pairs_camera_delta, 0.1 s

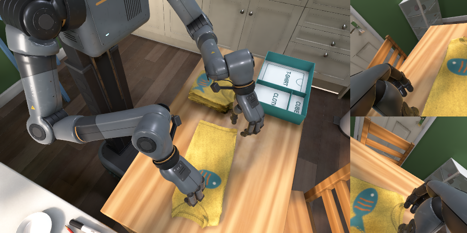R 33 194 616, -3 57 82, 78 53 -33, 32, tips 17 22 123, 26 71 125, 6 71 125, -15 71 121. L 219 33 737, -8 54 84, -62 -69 38, 32, tips 17 -23 124, 26 -71 125, 6 -71 125, -15 -71 121. Base. Camera 1541, -1 -60 -80

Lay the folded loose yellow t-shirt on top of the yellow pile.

R: position x=-5 y=-9 z=+19 rotation rx=-0.4 ry=+4.6 rz=+5.3 grip=+1 thumb thumb_x=+0 thumb_y=+0 thumb_z=+0 index index_x=+0 index_y=+0 index_z=+0 middle middle_x=+0 middle_y=+0 middle_z=+0 ring ring_x=-1 ring_y=+0 ring_z=+0 | L: position x=-6 y=+17 z=-1 rotation rx=-1.4 ry=+5.1 rz=+6.8 grip=+1 thumb thumb_x=+0 thumb_y=+0 thumb_z=+0 index index_x=+0 index_y=+0 index_z=+0 middle middle_x=+0 middle_y=+0 middle_z=+0 ring ring_x=+0 ring_y=+0 ring_z=+0 | base forward=+0 left=+0 turn_left=+0.0
